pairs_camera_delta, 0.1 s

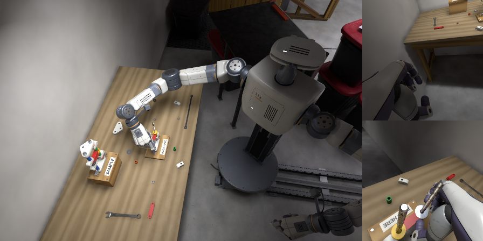R -146 115 1204, 36 42 83, 34 77 -54, 24, tips 16 20 107, 17 74 108, 7 44 72, -10 41 63, -22 40 57. L 396 401 939, -11 26 96, 94 -28 18, 16, tips 18 -26 107, 17 -68 108, 6 -44 74, -10 -40 66, -21 -39 59. Base. Camera 1157, -4 -56 -83

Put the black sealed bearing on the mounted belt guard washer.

R: position x=+0 y=+0 z=+0 grip=-1 thumb thumb_x=+0 thumb_y=+0 thumb_z=+0 index index_x=+0 index_y=+1 index_z=+0 middle middle_x=+0 middle_y=+0 middle_z=+2 ring ring_x=+0 ring_y=+0 ring_z=+2 little little_x=+0 little_y=+0 little_z=+0 | L: grip=-1 thumb thumb_x=+0 thumb_y=+0 thumb_z=+0 index index_x=+1 index_y=+0 index_z=+0 middle middle_x=+0 middle_y=+0 middle_z=-1 ring ring_x=+0 ring_y=+0 ring_z=+0 little little_x=+0 little_y=+0 little_z=+0 | base forward=+0 left=+0 turn_left=+0.0
